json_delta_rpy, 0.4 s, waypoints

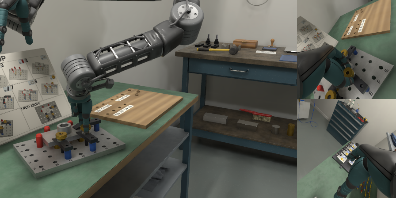R 634 -47 370, 0 0 -100, 100 0 0, 96, tips 15 -12 123, 21 106 124, 4 106 125, -13 107 122. L 417 8 87, 0 1 -100, 87 49 0, 25, tips 16 -26 124, 24 -66 126, 6 -66 125, -10 -43 56. Base. Camera 1220 391 471, -92 -21 -32, -22 97 1

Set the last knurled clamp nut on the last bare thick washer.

{"right": {"position": {"x": 0.0, "y": -0.3, "z": 0.2}}, "left": {"position": {"x": -0.1, "y": -0.8, "z": 0.7}, "rotation": {"roll": 0.2, "pitch": 0.3, "yaw": -53.4}, "grip": 0.11, "thumb": {"thumb_x": -2.4, "thumb_y": -5.2, "thumb_z": -1.1}, "index": {"index_x": -0.8, "index_y": 3.9, "index_z": -1.1}, "middle": {"middle_x": 0.5, "middle_y": 1.0, "middle_z": -0.2}, "ring": {"ring_x": 0.0, "ring_y": 1.8, "ring_z": 4.4}}, "base": {"forward": -0.1, "left": 0.0, "turn_left": 0.0}}
